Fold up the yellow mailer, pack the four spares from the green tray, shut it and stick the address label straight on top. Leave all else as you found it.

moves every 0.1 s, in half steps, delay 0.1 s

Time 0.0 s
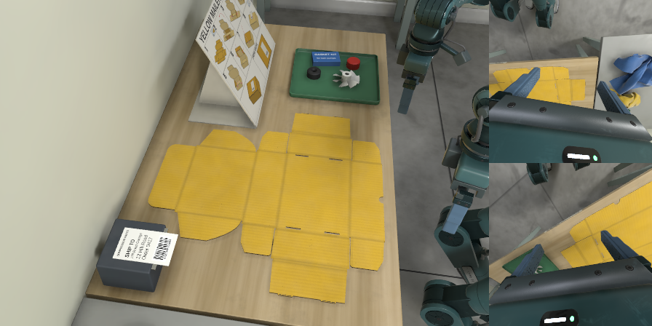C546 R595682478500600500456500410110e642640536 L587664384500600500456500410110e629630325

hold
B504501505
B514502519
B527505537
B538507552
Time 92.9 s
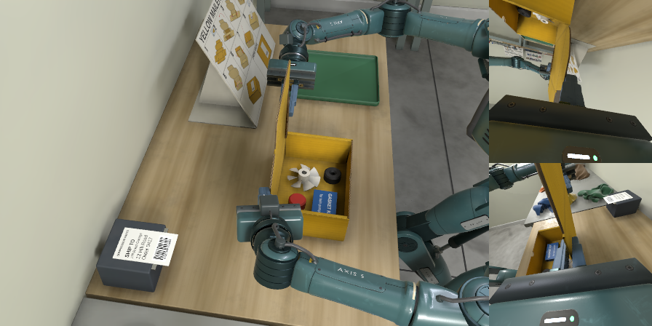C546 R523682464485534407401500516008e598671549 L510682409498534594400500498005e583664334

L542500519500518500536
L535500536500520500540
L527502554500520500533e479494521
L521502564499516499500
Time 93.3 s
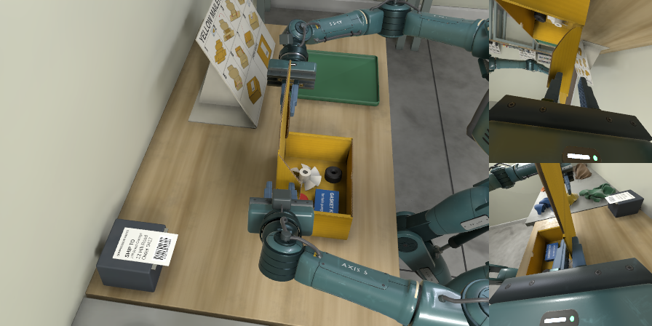C546 R523682464487534407401500514008e597671549 L518682413511534593401500511041e582664335

L517502566
L512500559
L504500547500500500493
L499500534500500500478
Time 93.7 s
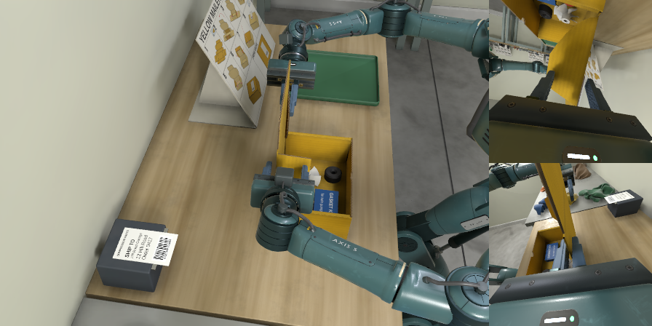C546 R523682464486534407401500515008e598671549 L521682426516535592401500517059e578664339

L493500523
L490500515500500500478
L488500513
L492500512501500501490
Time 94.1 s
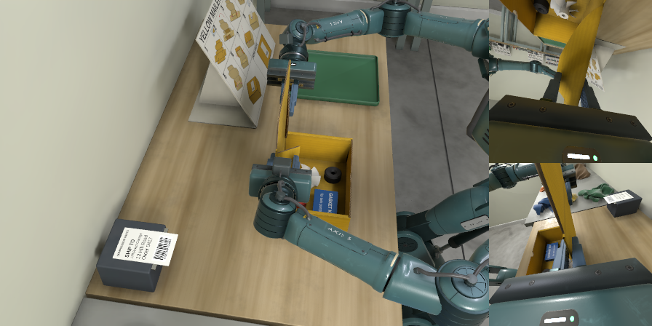C546 R523682464486534407401500515008e598671549 L519682431516535592401501517026e576664343

L498500506501500501490
L500500503500500500490
L501500501500500500492
L503500503500500500494
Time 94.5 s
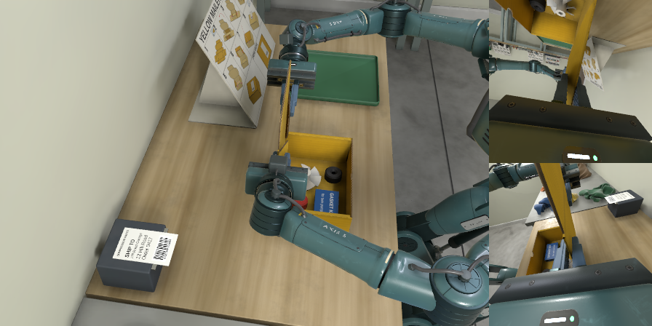C546 R523682464487534407401500514008e598671549 L518682432516534593401500517009e575664343

hold
hold
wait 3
R496500499500506500516
hold
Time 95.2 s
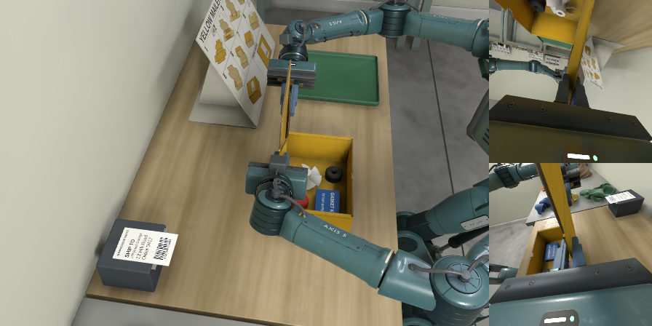C546 R523682464487534407401500514011e598671549 L518682432516534593401500517008e575664343

hold
hold
R501494520500502500512
R507482552
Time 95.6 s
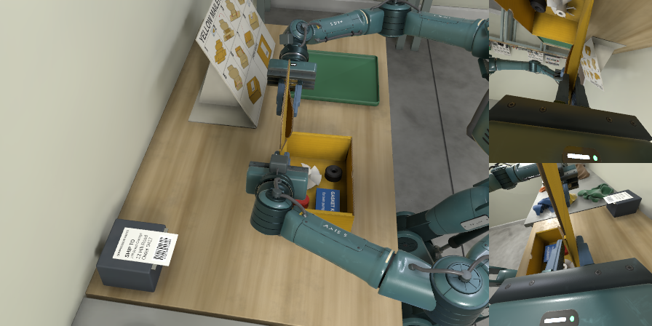C546 R523682465485534407401500516033e598671550 L519682432516534593401500517008e575664343

R511472574
R513468579
R499456561513500501464 L501500499499500501500
R475434534537504503500 L501502499500500503500
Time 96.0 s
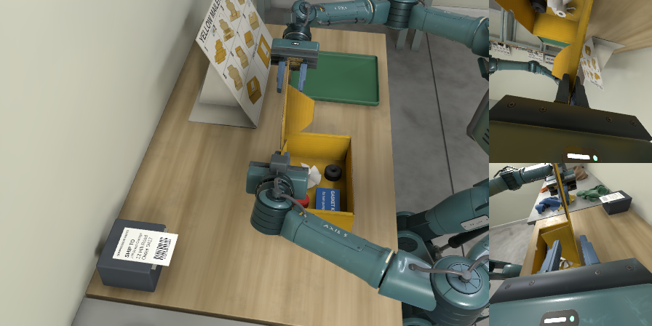C546 R524674481484537409401499517033e603667556 L519682432516534593401500517008e576664343

R466424494554506505500 L504502498502500504500
R473432452558506506500e465380437 L504504498500500506500
R488450423560508508500e467386423 L504504498
R499460408560508508500 L504506498499500504500
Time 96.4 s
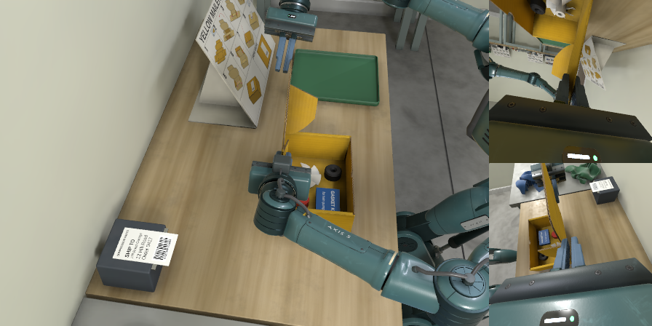C546 R519660473478571433403487518000e596642544 L520682432515534593401496517008e577664342

R503468404560508508500 L504506498500500506500
R503470401560508508500 L504508498
R515480423545506500520 L501508499500500503500
R536496457521502489500 L501508499499500501500
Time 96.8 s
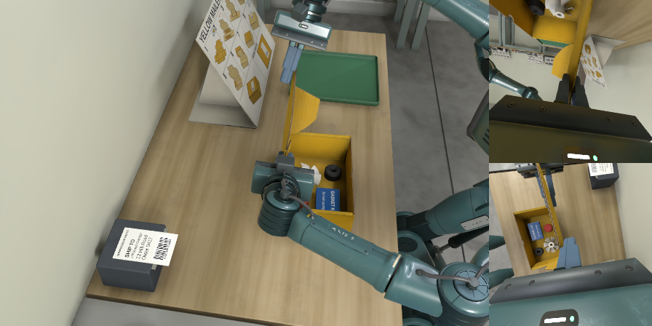C546 R521654453473591468404476515000e591625518 L521682432514533593402493517008e577665341

R544520483501500477540 L504510498499500504500
R544544478494500468540 L510510498499498513500
R537562471494500468540 L511510497501498517500
R530564473494498476540 L510512498501498517500
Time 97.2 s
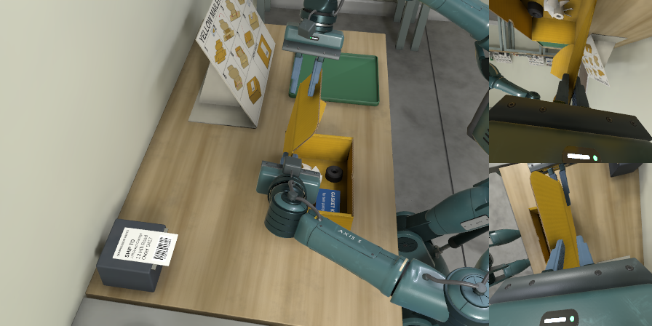C546 R530660449490594467401495516033e590628516 L523683431511534594403484518008e580665338

R526558477496498483537 L510512498501498517500
R524556476498500485500 L508512500501498514500
R527562473497500489511 L511512499501496517500
R527572470497500495500e494522513 L518514498503496527500
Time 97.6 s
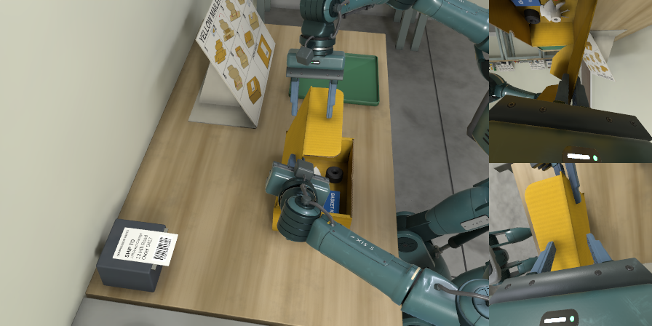C546 R536671445500594466401506516062e587633517 L527684430507533594406470518009e584667334

R525572469501500514490 L524518497503496532500
R525558466505500542500 L525520499505496534500
R527544470506500556500 L527522497505498537500
R527538473506500548497 L527522497503498535500
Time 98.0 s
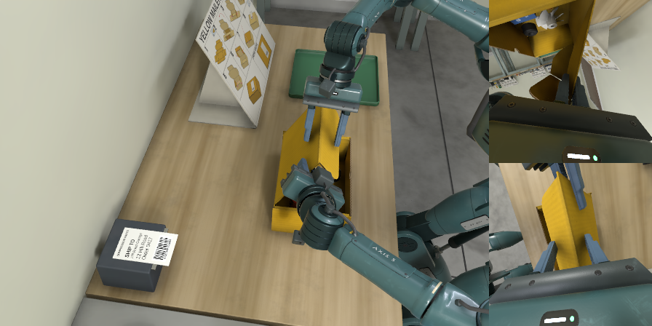C546 R542684439477593470403481515053e590630522 L532687429497529596418445515008e591669328

R524536476505500539500 L524524497505498534500
R523538480505498537500 L524526497506500535500
R523540486505498537500 L523528499506500535500
R521542492505498537500 L521528500506500535500
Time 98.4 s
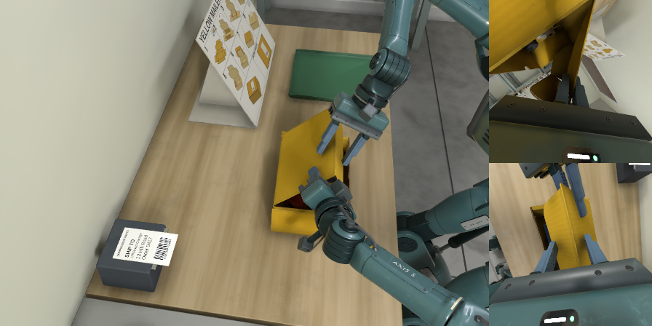C546 R547691435451583474413453514051e593622519 L538692428490523597437423512008e598673323

R515534495502498528500 L516522500504500525500
L507512501502500510500
hold
R499502499500500500500
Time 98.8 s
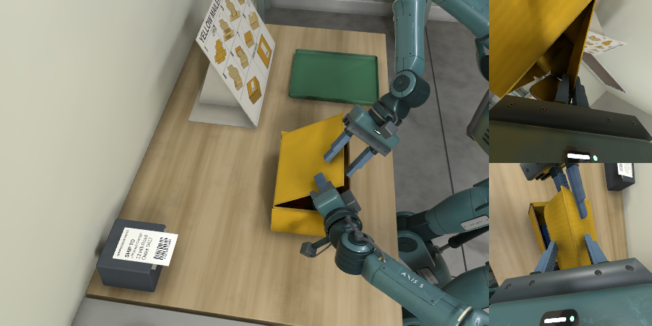C546 R549695435441576475420442513051e593621516 L540695428487520597447415510008e601674322

L501500501500500497500
hold
R499502499
R501508499500500506500 L501504501502500504500
R504520498504500517500 L507512501504500514500
